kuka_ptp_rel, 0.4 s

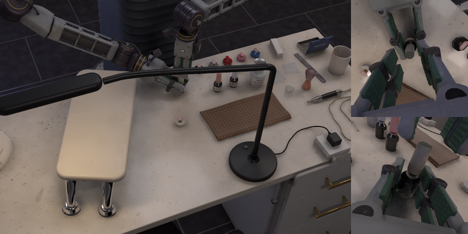R joints 67 57 -111 116 -52 -23 -62, 532 -63 790, 64 69 -32, 73 -68 0, 29. L joints 77 15 -83 88 80 -91 122, 537 -60 874, -2 -3 -100, -77 63 0, 36. Torso joints 291. Camera 1794 -678 2183, -60 29 -74, 40 92 3

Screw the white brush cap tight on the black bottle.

R: GRIP(0.0)
L: PTP_REL {A1 0.49, A2 -0.44, A3 -0.62, A4 0.71, A5 -1.27, A6 -0.51, A7 1.30}
